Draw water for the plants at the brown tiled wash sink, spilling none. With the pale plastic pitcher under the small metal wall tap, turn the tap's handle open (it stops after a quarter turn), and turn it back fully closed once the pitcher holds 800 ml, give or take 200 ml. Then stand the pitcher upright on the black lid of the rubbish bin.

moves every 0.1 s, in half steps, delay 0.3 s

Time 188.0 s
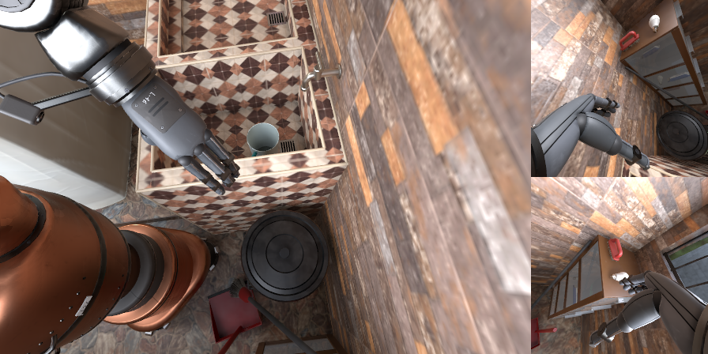C570 R450572196500600500578500437081t513490603i518589604m503590605r489590602e355509200 L473580283501600500422501563081t513510603i518411604m503411605r489410602e385504304

hold
R500504500 L500504500
R500512500e500514500 L500512500e500514500
R500526500e500528500 L500526500e498528499
R500538500e500538500 L498538499e500540500
R500546500e500540500 L498546499e502540501
R497550501e502542501 L500550500e504542500
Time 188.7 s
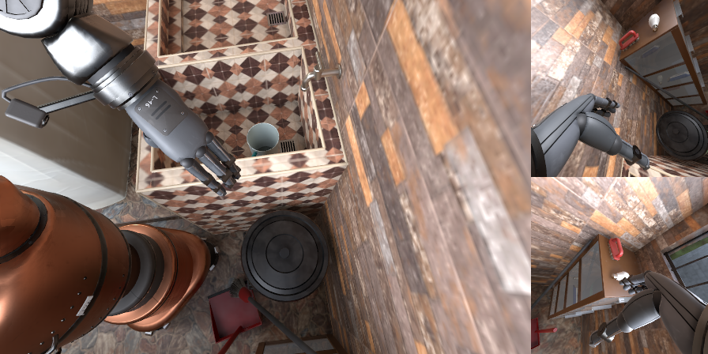C570 R450575196500600500578500437081t513490603i518589604m503590605r489590602e355512200 L473583283501600500422501563081t513510603i518411604m503411605r489410602e386507304

R499544502e500542500 L500544500e502542501
R500540500e500542500 L499540502e500542500
R500540500e500542500 L499538502e498542499
R500542500e500542500 L500542500e500542500
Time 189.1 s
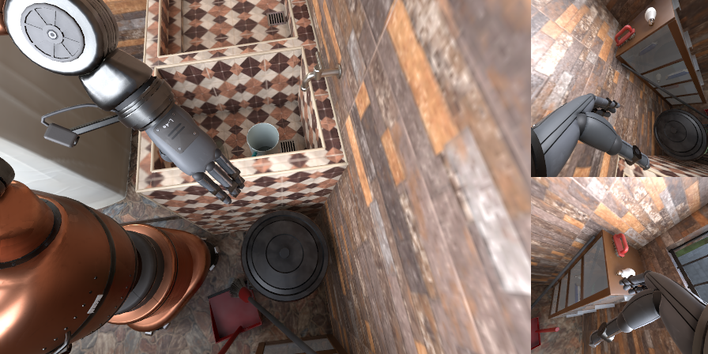C570 R450585196500600500578500437081t513490603i518589604m503590605r489590602e356521200 L473593283501600500422501563081t513510603i518411604m503411605r489410602e386516304

R500542500e500542500 L500542500e500542500
R500540500e500542500 L500540500e500542500
R499540502e500542500 L500540500e500542500
R497540501e500540500 L498540499e500540500
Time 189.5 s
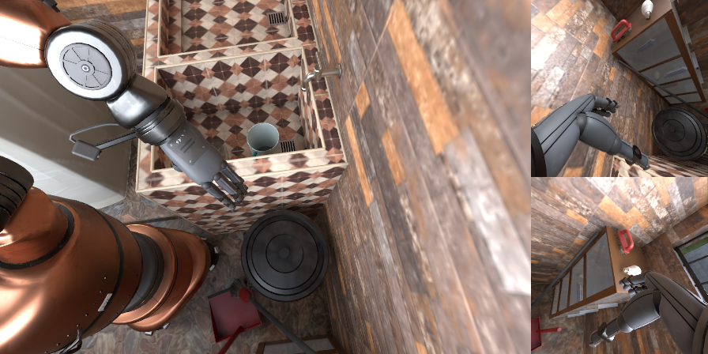C570 R450595196500600500578500437081t513490603i518589604m503590605r489590602e356530200 L473603283501600500422501563081t513510603i518411604m503411605r489410602e386525304

R498540499e500540500 L498540499e500540500
R500538500e500540500 L500538500e500540500
R500534500e500540500 L500534500e498540499
R500526500e498538499 L500526500e494538499
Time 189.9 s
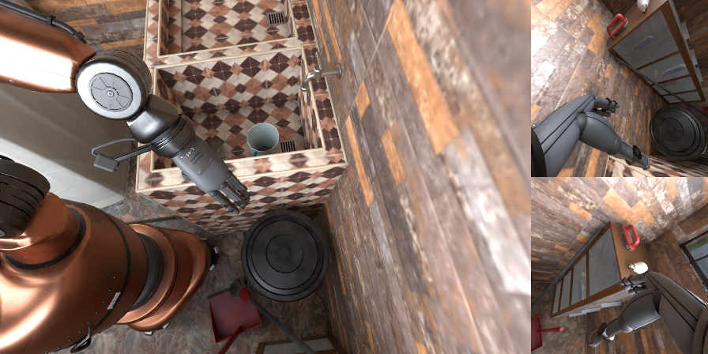C570 R450604196500600500578500437081t513490603i518589604m503590605r489590602e356539200 L473612283501600500422501563081t513510603i518411604m503411605r489410602e386534304

Re498522499 L500512500e496522500
hold
R498500499
hold
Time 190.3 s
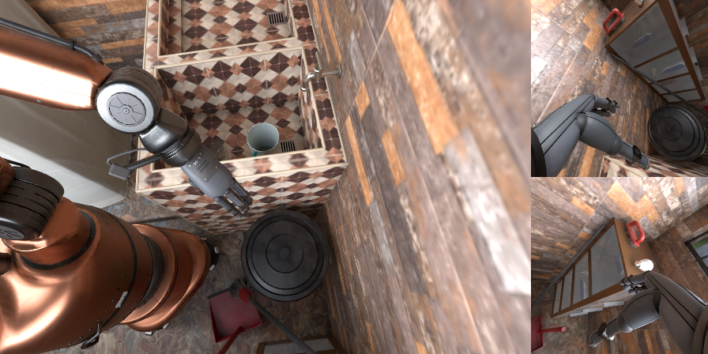C570 R450609196500600500578500437081t513490603i518589604m503590605r489590602e355546200 L473617283501600500422501563081t513510603i518411604m503411605r489410602e385542304

hold
R500500500 L498506508t500499501i500501501m500502500r500502500
L498514520498498499500t500495501i500503501r500506500
L499528534495494497500t500496501i500504501m500504500r500505500
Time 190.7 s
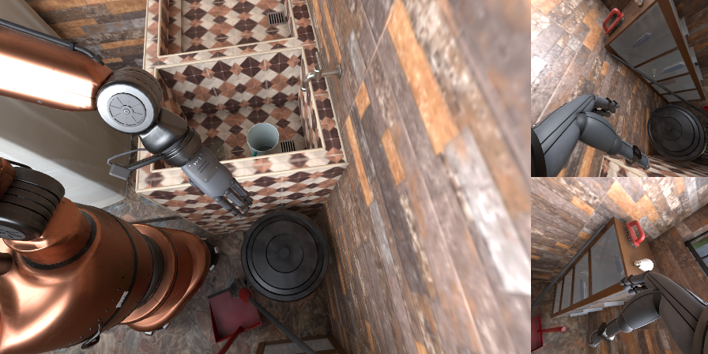C570 R450609196500600500578500437081t513490603i518589604m503590605r489590602e355546199 L473617283501600500422501563081t513510603i518411604m503411605r489410602e385541304

L497540549496492495500t500489501i500510500m500511500r500510500
L497552565494492494500t500494500i500509500m500512500r500511500
L497560579492490493500t500490500i500507499m500512500r500512500
L498566584492488493500t500489500i500508499m500512500r500512500
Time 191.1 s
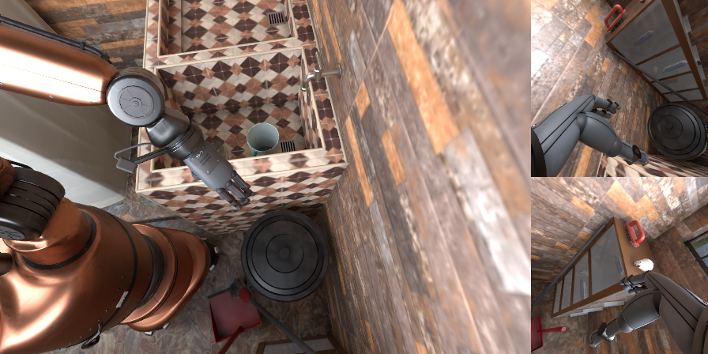C570 R450609196500600500578500437081t513490603i518589604m503590605r489590602e355546199 L473623290503600498420504560075t513505605i518418606m503416605r490417602e387542306

L495570585492488493500t500488500i500510500m500512500r500509500
L494570587492488491500t500488500i500511500m500507500r500505500
L496568588493488489500t500491500i500505500m500505500r500505500
L498568589495486488500t500497500i500505500m500504500r500505500
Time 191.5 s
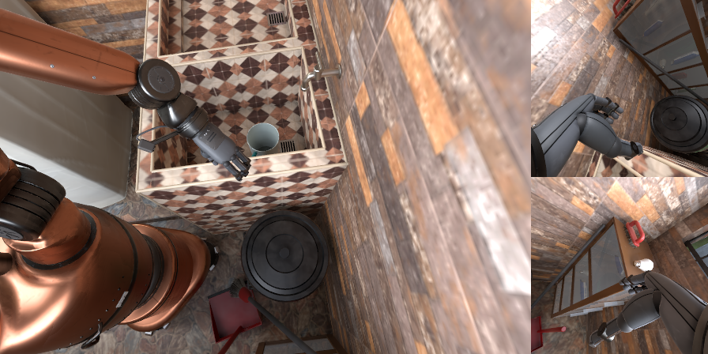C570 R450609196500600500578500437081t513490603i518589604m503590605r489590602e355546199 L473637307508599492416511553048t513491605i517430605m503432605r490432602e396544307

L498568589495486488500i500501500m500501500
L496570588494488490500t500493498i500507499m500503499
L494570587494488490500t500498500i500502500m500501500
L494570587496488491500t500493499i500505499m500503500
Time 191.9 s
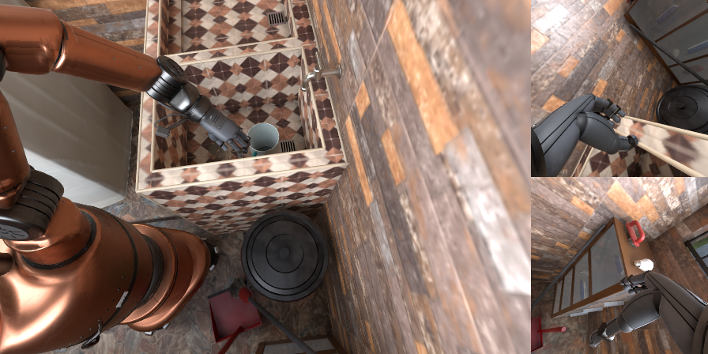C570 R450609196500600500578500437081t513490603i518589604m503590605r489590602e355546199 L472652326517598488412521543035t513484605i517437606m503437605r490437602e415553309

L495568585498490492500t500502500i500498500m500500501
L495570585498490492500t500502500
L496570583498490492500
L498574572497492494500
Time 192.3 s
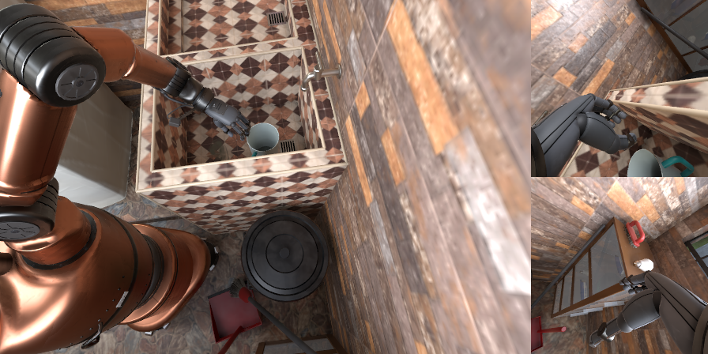C570 R450609196500600500578500437081t513490603i518589604m503590605r489590602e355546199 L472668345524596486411528535026t513479604i517441605m504439605r490438602e429571319

L498574561499494495500
L499566543500496496500
L498556529499498497500
L498542515
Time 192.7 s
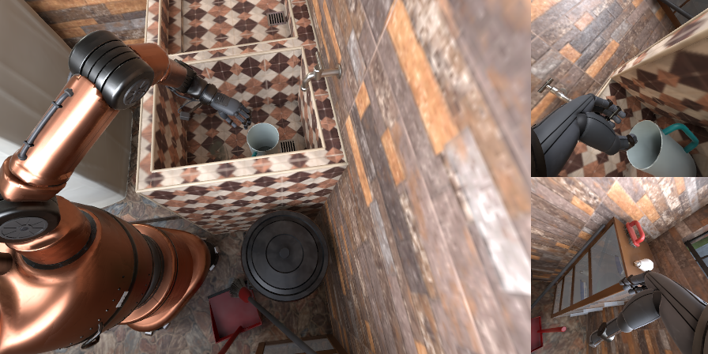C570 R450609196500600500578500437081t513490603i518589604m503590605r489590602e355546199 L471684362530594485410533529031t513482604i517439605m503439606r490438602e433591331

L500528504
hold
L498502499
L498500499
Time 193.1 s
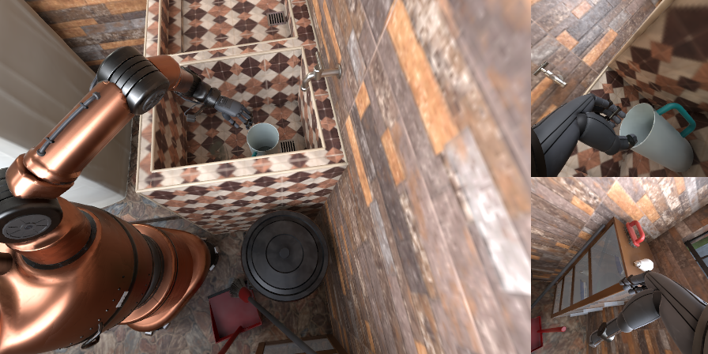C570 R450609196500600500578500437081t513490603i518589604m503590605r489590602e355546199 L471694366531594485410534529031t513482604i517439605m503439606r490438602e433601336

hold
hold
L503508499
L505520496m500501499
L507536495i500501500
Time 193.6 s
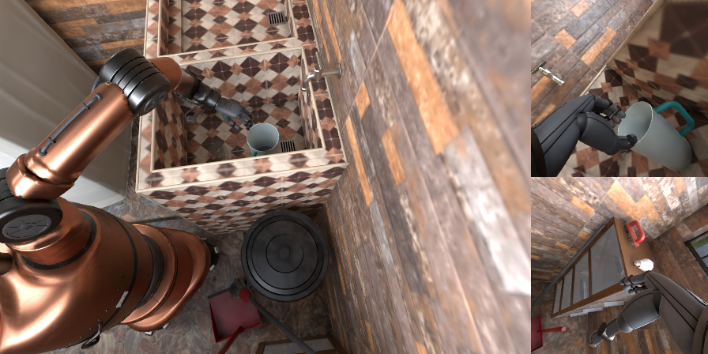C570 R450609196500600500578500437081t513490603i518589604m503590605r489590602e355546199 L471694366531594485410534529031t513482604i517439605m503439606r490438602e433602336

L510548494i500499500r500501500
L507556495t500495500i500502500m500502500
L501558498t500498500i500503500r500503500
L498554499t500492499i500505500m500502500
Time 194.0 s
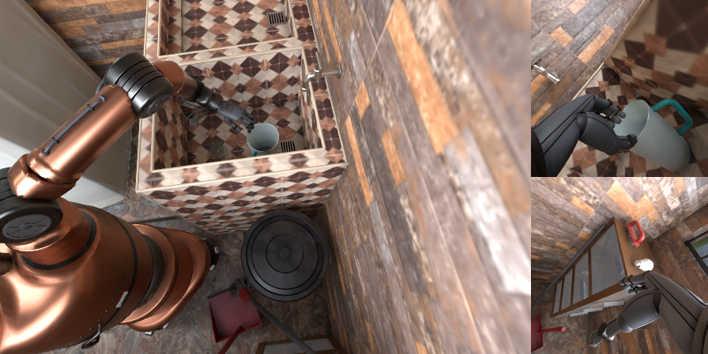C570 R450609196500600500578500437081t513490603i518589604m503590605r489590602e355546199 L472700365531594485410534529030t513482604i517439605m504440605r490438602e434608336

L501550498t500498500m500503500r500504500
L500540500t500495500m500501500
L497532501t501488497i500507498m500504499r500503500
L500520500t500498500i500502500m500501500
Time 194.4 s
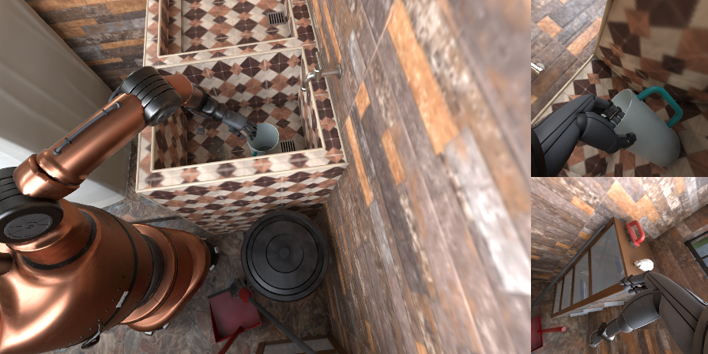C570 R450609196500600500578500437081t513490603i518589604m503590605r489590602e355546199 L473712364531594485410534529023t513477604i517442605m504442605r490441602e434618338

L500512500t501491497i500506498m500504499
L500506500t500502501i500499501m500500501r500502500
Lt499506502i500498501r499500500
Li500496502r500499500
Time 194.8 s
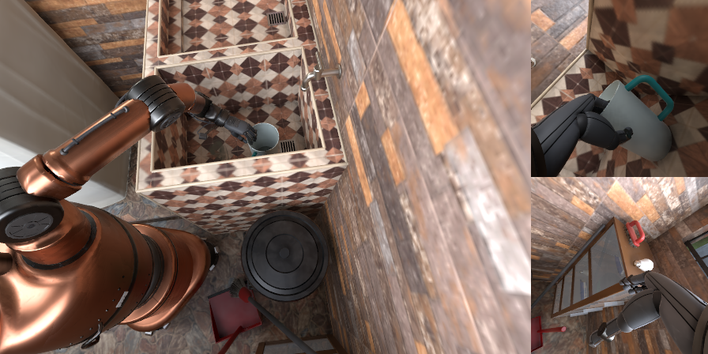C570 R450609196500600500578500437081t513490603i518589604m503590605r489590602e355546199 L473719364531594485410534529012t513471603i517447604m504444605r490444602e433623339

Lt499499501i500497501m500505500r500505500
Li500499500
Lt500495500m500505500
Lt500495500m500505500r500505500
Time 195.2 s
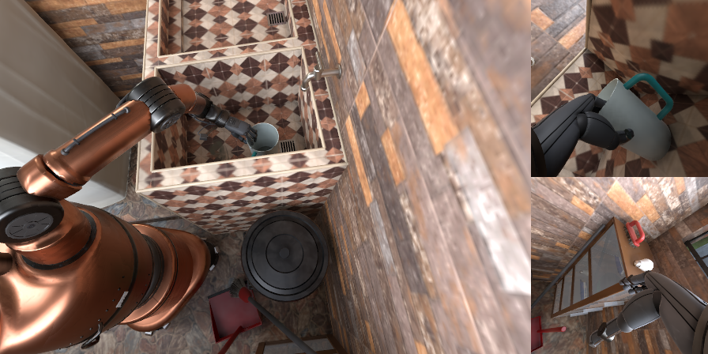C570 R450609196500600500578500437081t513490603i518589604m503590605r489590602e355546199 L473719364531594485410534529018t512475604i517445606m504445605r489444602e433623339

Lt500496500m500505500r500505500
Lt500496500m500505500r500506500
Lt500496500m500505500r500502500
Lt501496498i500503499m500501499r500502499
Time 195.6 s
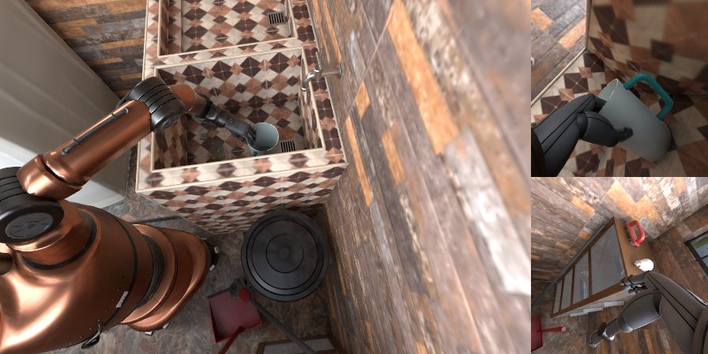C570 R450609196500600500578500437081t513490603i518589604m503590605r489590602e355546199 L473719364531594485410534529008t512469605i518444605m504452605r489451602e433623339

Lt502486494i500508498m500503498
Lt503478489i500513496m500506496r501504498
Lt503477488i499512496m500507496r501505498
Lt502478489m501508496
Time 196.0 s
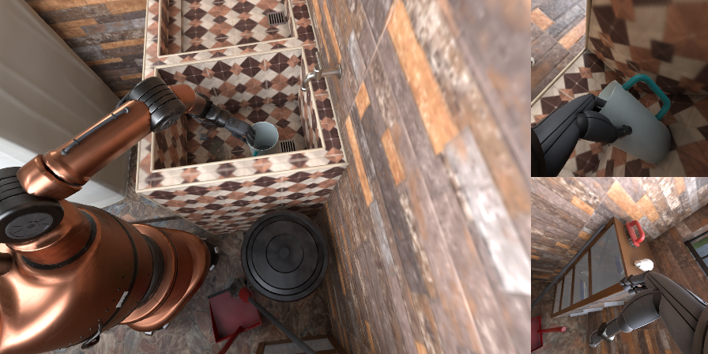C570 R450609196500600500578500437081t513490603i518589604m503590605r489590602e355546199 L473719364531594485410534529003t513466604i517446605m504455605r489454603e433623339

hold
Lt501482491i500509497m501506497r500502499
Lt500484492i501508497m500505497
Lr500501500
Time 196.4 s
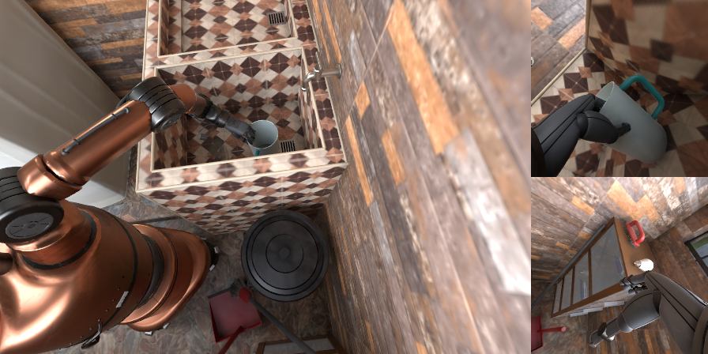C570 R450609196500600500578500437081t513490603i518589604m503590605r489590602e355546199 L473719364531594485410534529000t514463603i516449604m504456604r490456601e433623338

Lt499484492
hold
hold
hold
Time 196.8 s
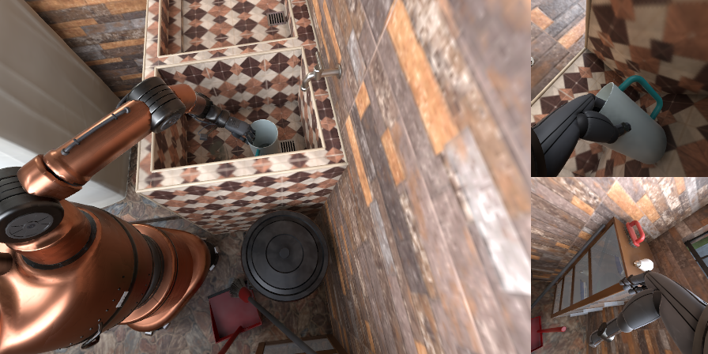C570 R450609196500600500578500437081t513490603i518589604m503590605r489590602e355546199 L473719364531594485410534529000t514463603i517449604m504456604r489456602e433623338

L498496499
hold
L500498500
hold
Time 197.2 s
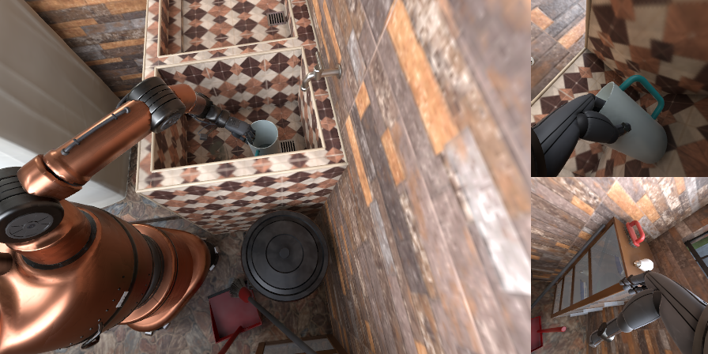C570 R450609196500600500578500437081t513490603i518589604m503590605r489590602e355546199 L473719364531594485410534528000t514463603i518449604m504456604r489456602e433623338

hold
L498492499t498484492r501503499
L500484500500498500500
L511478501500494500500
L528476504500490500500
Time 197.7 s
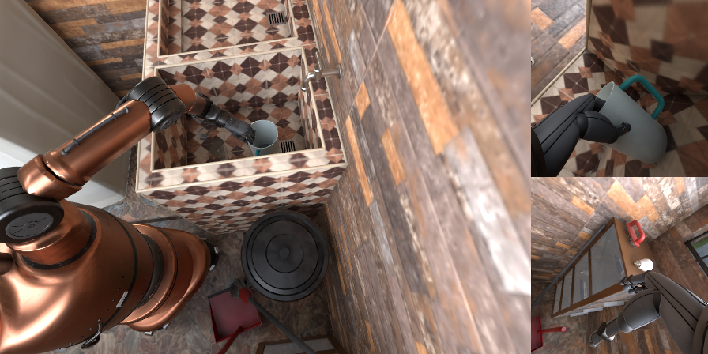C570 R450609196500600500578500437081t513490603i518589604m503590605r489590602e355546199 L473719364531594485410534528000t514463603i518449604m504456604r490456602e433623338

L554482506499484502500t499481491i500510497m500506497
L576492509501476503500t499479489i499511496m500507497
L584500511501474503500t500476487i499513495m500508496r500503498
L579504511501476503500
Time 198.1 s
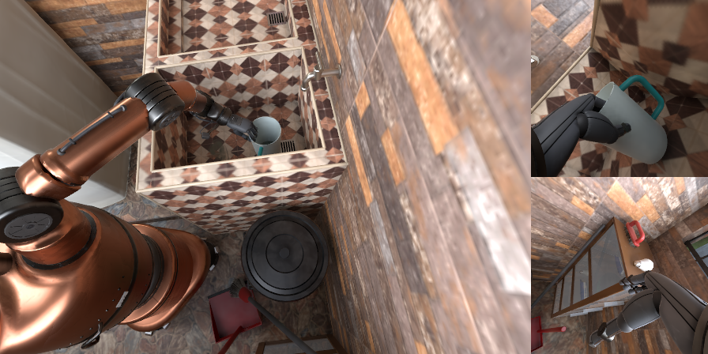C570 R450609196500600500578500437081t513490603i518589604m503590605r489590602e355546199 L479715365531594487408533521000t514463603i518449604m504456604r490456602e435619337

L563508506501484503500t500476487i500513495r500504498
L543510506501490503500r500503499
L525512505
L512512502501498498500
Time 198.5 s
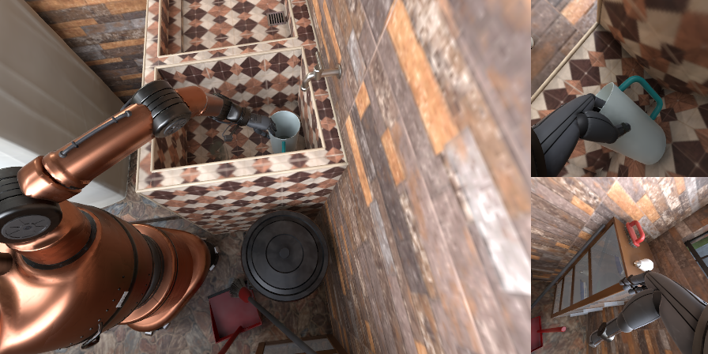C570 R450609196500600500578500437081t513490603i518589604m503590605r489590602e355546199 L496716367530595493405530506000t514463603i517450604m502457604r490457601e438621332

L504510500
L502504501
L500502500
hold
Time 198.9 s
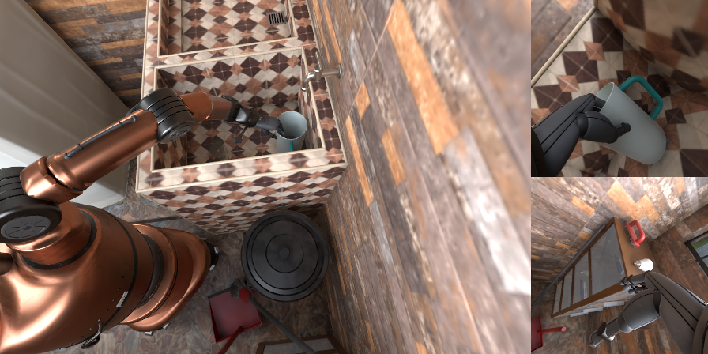C570 R450609196500600500578500437081t513490603i518589604m503590605r489590602e355546199 L500718368530595493405530504000t514463603i517450604m502457604r489457602e439625332

Lt499476487i500514494m502508495
hold
Lt498482491i500510496m501506497
Lt499493497i500503499m500502499r500501500
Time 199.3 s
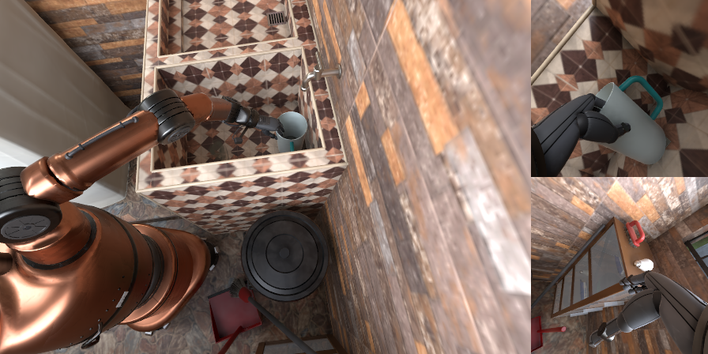C570 R450609196500600500578500437081t513490603i518589604m503590605r489590602e355546199 L500719368530595493405530504000t513463603i517450604m502457604r489457602e439626332

Lt500501500i500499500m499499500r500499500
Lt500503500i500497500m499497500r500497500
Lt500504500i500495500m499495500r500497499
Lt499511500i500490500m500489500r500493499
Lt499511501i500492501r500492500
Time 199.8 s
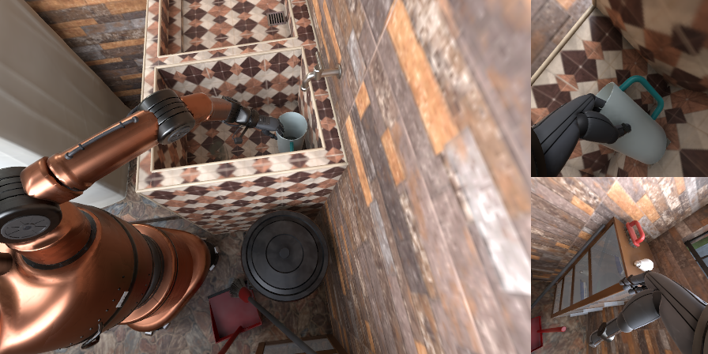C570 R450609196500600500578500437081t513490603i518589604m503590605r489590602e355546199 L500719368530595494405530504000t514465604i517448604m503456605r489456602e439625332

Lt499508501i500498501r500492501
L500498500t500508501i500498501m501493501r500490501
L500490500t500507500i500499500m501493500r500491501
L500480500t500506500
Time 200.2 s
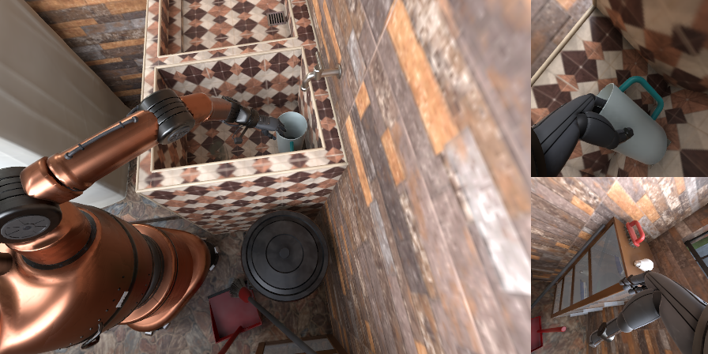C570 R450609196500600500578500437081t513490603i518589604m503590605r489590602e355546199 L500719368530595494405530504020t513475604i517439605m502446605r489448601e439625332

L498462499t500504500i500498500m500496500r500496500
L498446499t500504500i500497500m500496500r500496500
L499430502e508438486
L500418504t500504500i500497500m500497500r500496500
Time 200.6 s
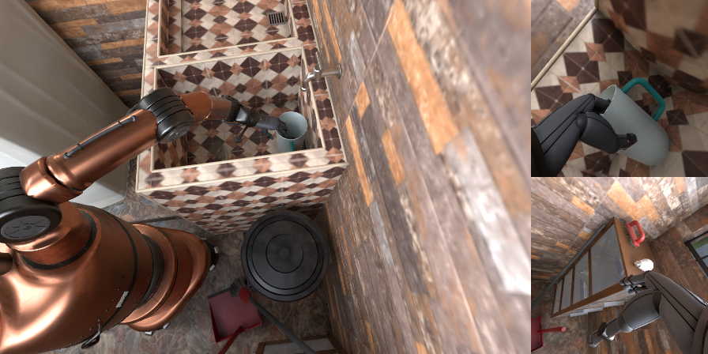C570 R450609196500600500578500437081t513490603i518589604m503590605r489590602e355546199 L500716368530595494405530504031t513482605i517438605m503439605r489439602e439621332

L501408505
L500402507500498500500t500504500i500496500m500497500r500497500
L500398512i500497500
L502394513501498498500t500504500i500496500m500496500r500497500
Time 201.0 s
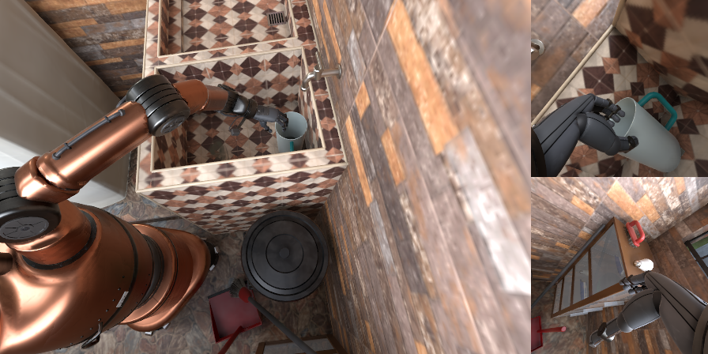C570 R450609196500600500578500437081t513490603i518589604m503590605r489590602e355546199 L500700368530595494405530504039t513486605i518435605m503435605r489434602e440606329

L502392513501498498500
L500394512503498499500t500504500i500497500m500496500r500496500
L500394512503498499500
L499396513t500504500i500497500m500497500r500496500
